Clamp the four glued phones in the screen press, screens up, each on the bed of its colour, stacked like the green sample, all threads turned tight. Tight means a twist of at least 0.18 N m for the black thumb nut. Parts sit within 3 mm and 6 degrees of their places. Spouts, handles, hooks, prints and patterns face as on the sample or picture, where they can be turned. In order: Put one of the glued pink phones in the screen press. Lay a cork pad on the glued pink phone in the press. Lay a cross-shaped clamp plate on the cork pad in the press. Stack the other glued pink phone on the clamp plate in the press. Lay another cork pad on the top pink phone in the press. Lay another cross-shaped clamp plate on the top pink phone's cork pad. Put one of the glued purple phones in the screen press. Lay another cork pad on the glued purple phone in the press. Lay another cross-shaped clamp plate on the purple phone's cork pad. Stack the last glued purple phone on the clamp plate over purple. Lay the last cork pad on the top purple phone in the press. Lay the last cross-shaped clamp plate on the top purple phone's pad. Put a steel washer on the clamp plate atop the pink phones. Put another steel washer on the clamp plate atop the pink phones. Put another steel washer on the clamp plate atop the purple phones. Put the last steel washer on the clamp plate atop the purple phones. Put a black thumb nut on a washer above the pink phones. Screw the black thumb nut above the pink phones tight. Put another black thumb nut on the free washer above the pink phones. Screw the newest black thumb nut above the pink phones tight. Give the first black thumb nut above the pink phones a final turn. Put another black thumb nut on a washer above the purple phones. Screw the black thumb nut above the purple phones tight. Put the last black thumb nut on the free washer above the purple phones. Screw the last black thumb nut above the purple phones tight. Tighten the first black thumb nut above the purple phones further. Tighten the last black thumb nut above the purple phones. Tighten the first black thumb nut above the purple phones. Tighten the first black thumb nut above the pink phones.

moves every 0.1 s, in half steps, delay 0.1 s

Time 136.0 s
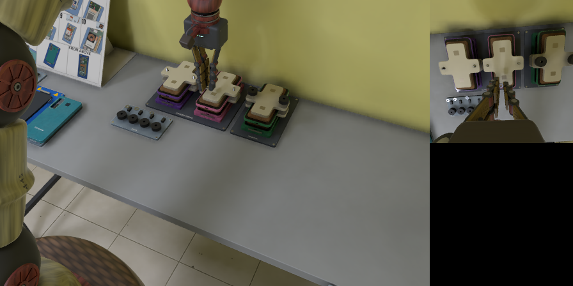C547 R497659454500600500589500455009e464533372

R571506521502498500500
R544512513
R520514504
R505510497
R501502496500500498500
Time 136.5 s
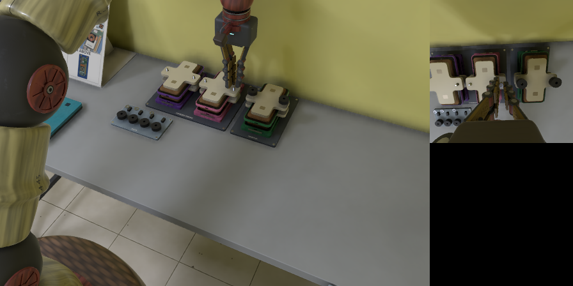C547 R512662459499600500590501457009e472540377

hold
hold
hold
R498500498
R498502498
R499504496
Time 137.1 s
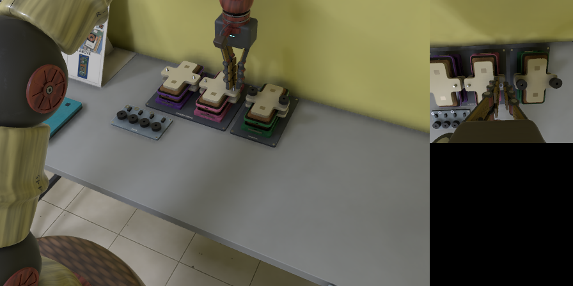C547 R513663459500600500590500457009e472541377

R501502496
R501502496
R500502498
R500502498
R500500498
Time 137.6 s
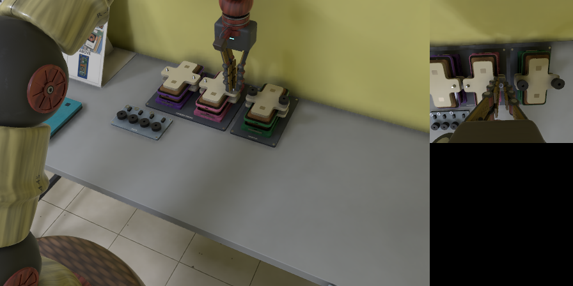C547 R512665459500600500590500457009e472542377

hold
hold
hold
R500496498500500500510
hold
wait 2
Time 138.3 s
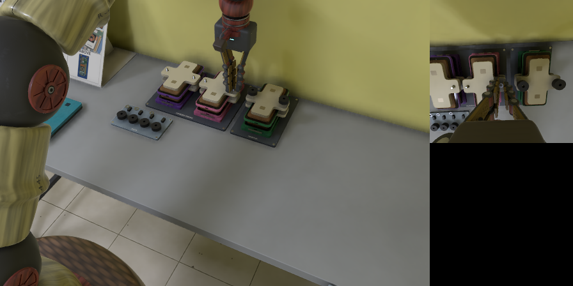C547 R512665459500600500590500457009e472542378

hold
hold
hold
R498498498
hold
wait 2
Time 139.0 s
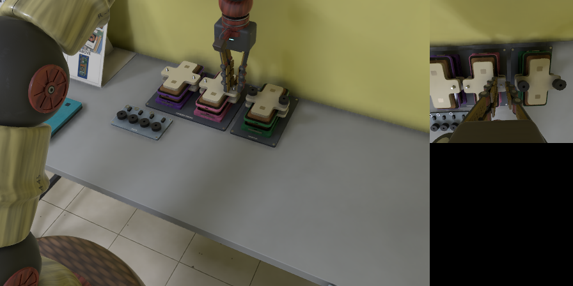C547 R512665459500600500590500457019e472542378

R499486496
R499474496
R489458496
R475454495
R447464491502500498500
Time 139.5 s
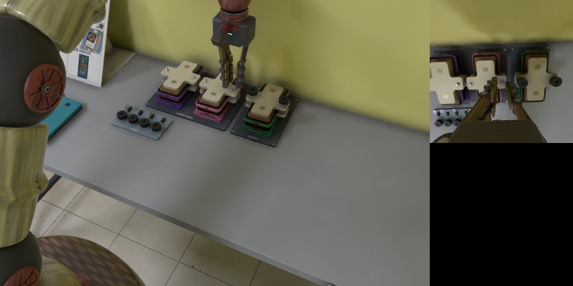C547 R511660459500600501590500457019e471540376

R423480488504500499496
R405494487507500495500
R404496489511500494500
R405498487516500493500
R409496486520500494500
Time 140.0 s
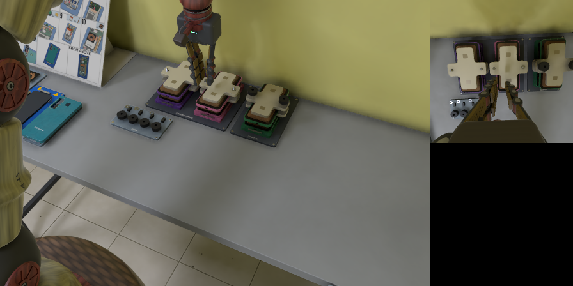C547 R490657457504600507590499457019e460530371

R409496486520498492500
R407498487520498492500
R404500489518500491500
R411504488518500493500
R433528490515500495500
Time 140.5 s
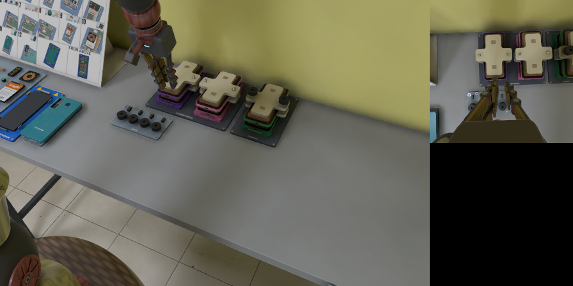C547 R467658454512596523590499457015e446522361

R461556492511500496500
R485574495
R496570497
R501550496
R499528496
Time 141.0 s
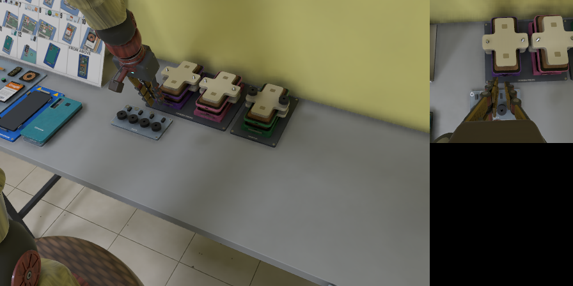C547 R459673453514595529590500457015e442527364

R499510496
hold
hold
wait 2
R501500496
R501504496
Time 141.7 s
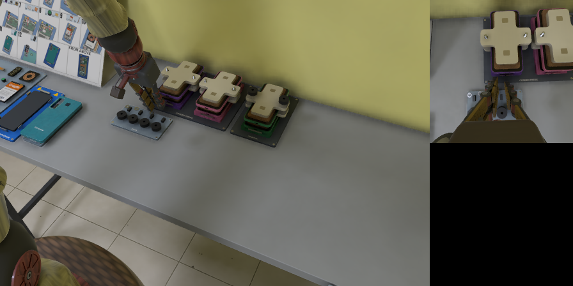C547 R459676453514595529590500457015e442529366

R501508496
R502506498
R500502498
R500502498
hold
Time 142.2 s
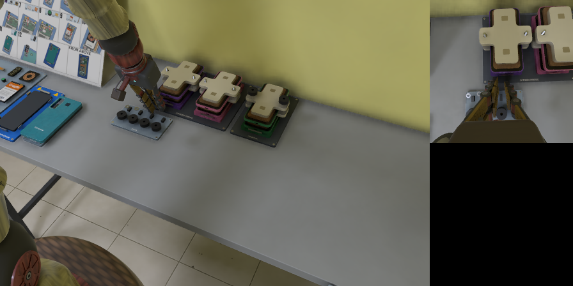C547 R459677453514594530590500457015e442530367

hold
R498502500
R494502501
R491500502
R489500504
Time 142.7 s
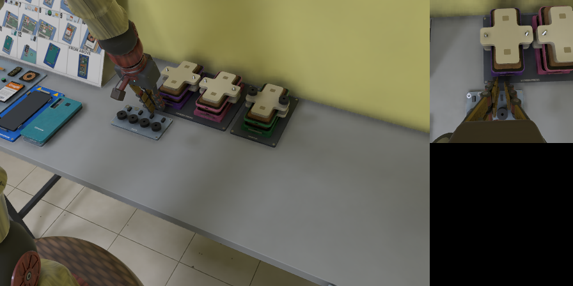C547 R459677453514595530590500457015e442531367

R489500504
R489500502
R492500500
R492498500
R489498502
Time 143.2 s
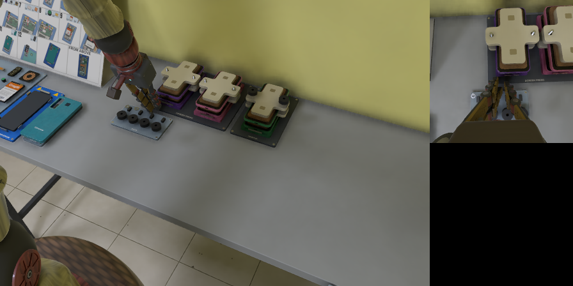C547 R456677455514595529590500457013e440531368

R487498502
R489498502
R491498502
hold
hold
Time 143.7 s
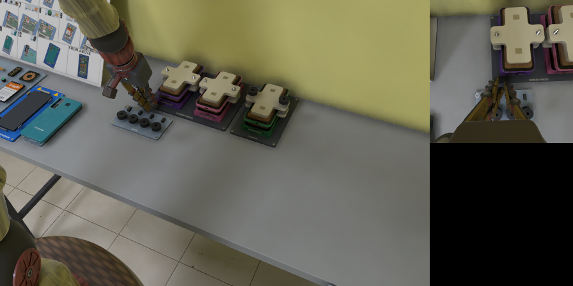C547 R454678456514595529590500457013e439532368

hold
hold
R500492498
R500488498
R502488502
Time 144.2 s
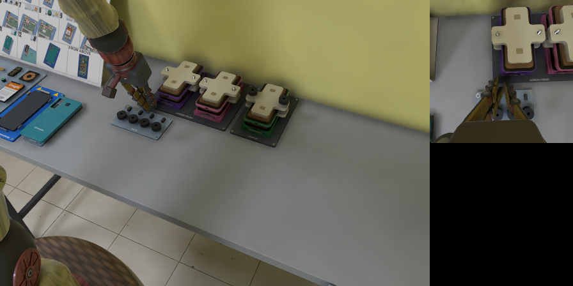C547 R454677456514595529590500457013e439532368

R505490507
R508494510
R509498508
R505498503
hold
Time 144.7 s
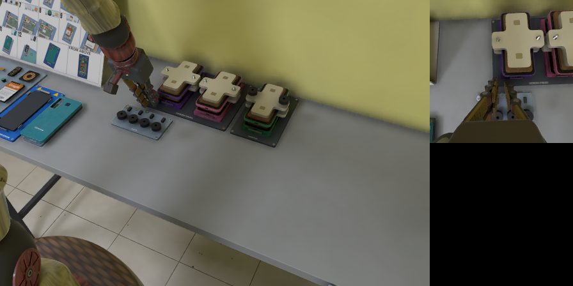C547 R455676458514595529590500457015e439532369

hold
hold
hold
hold
R500492498
R501488494
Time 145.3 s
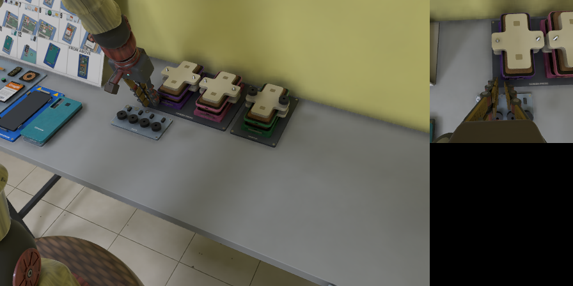C547 R455676458514595529590500457015e439532369

R505486485
R507488477
R506494479
R505502487
R503504495
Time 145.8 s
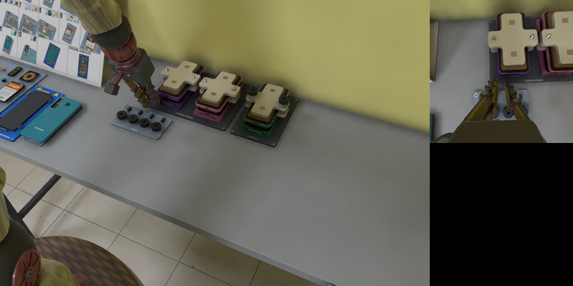C547 R456674455514594530590500457015e440530367

hold
hold
hold
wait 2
R498502498
R498506498
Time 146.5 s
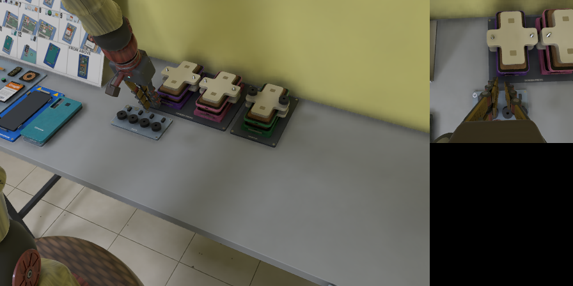C547 R456675455514595529590500457015e440530367

R501508496
R501506496
hold
hold
hold
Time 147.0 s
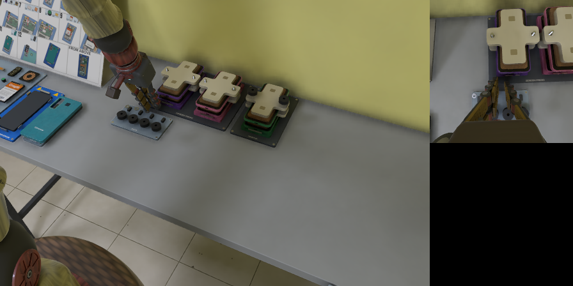C547 R456677455514594530590500457015e440531368

R494502499
R490502500
R487502502
R487500502
R492500500
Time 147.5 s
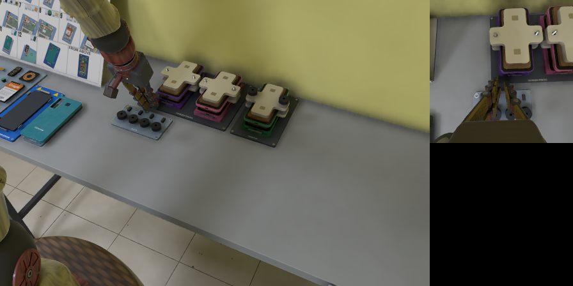C547 R454677456514594530590500457014e439531368

hold
hold
hold
R501494496
R500490498
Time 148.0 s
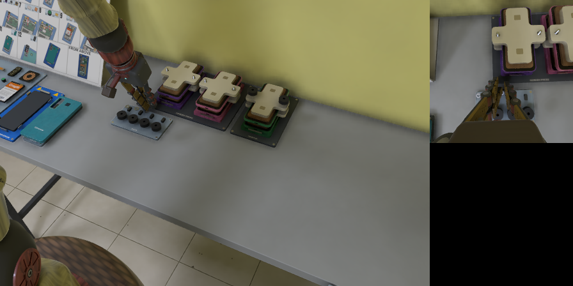C547 R453677456514595530590500457014e439532368

R502488502
R505490507
R509494508
R509498508
hold
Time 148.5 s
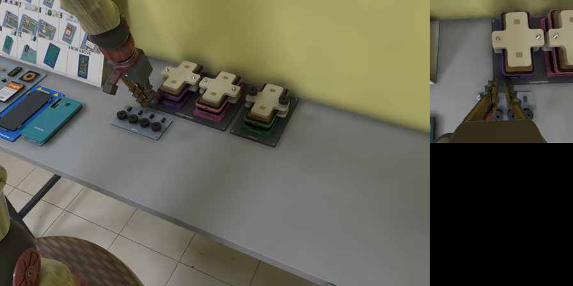C547 R454676457514595529590500457015e439531369

R502498500
hold
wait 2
R502494490499500496500
R503490484496502489500
R506488481491504482500
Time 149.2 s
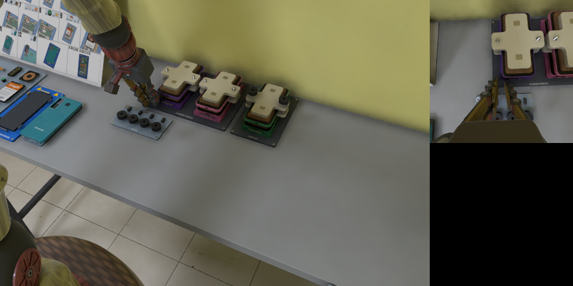C547 R455676458515595529590499457015e439532369

R508490481490504480500
R506498483493502484500
R505504487
R504504493
R501504496
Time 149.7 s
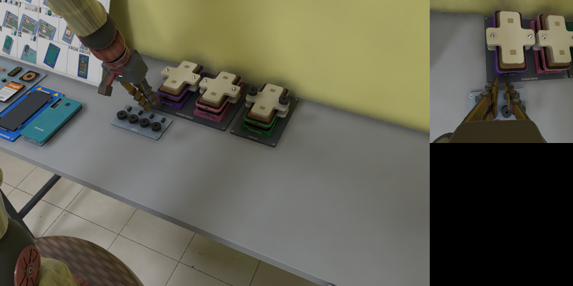C547 R456676454527593523588485455015e436533368

R496502499
R492502500
R491500502
R489500502
R489498502
